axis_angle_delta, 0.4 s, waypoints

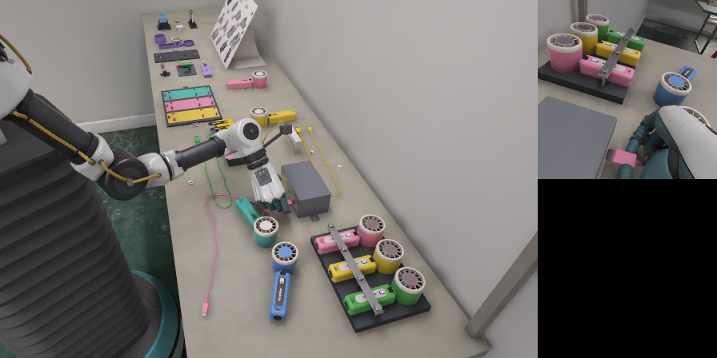R 484 -447 27, 35 -19 -92, -56 -83 -4, 4, tips 17 33 106, 18 59 108, 6 45 63, -10 43 55, -22 42 51. Base. Camera -53 -886 729, 55 51 -66, 69 -72 1

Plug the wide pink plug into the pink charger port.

position: -0.2 0.1 0.0; gripper: 0.0; thumb: 0.2 1.3 -0.7; index: 0.3 -1.5 -1.0; middle: 0.0 -0.1 0.0; ring: 0.0 0.0 0.0; little: 0.0 0.0 0.0
base: 0.0 0.0 0.0
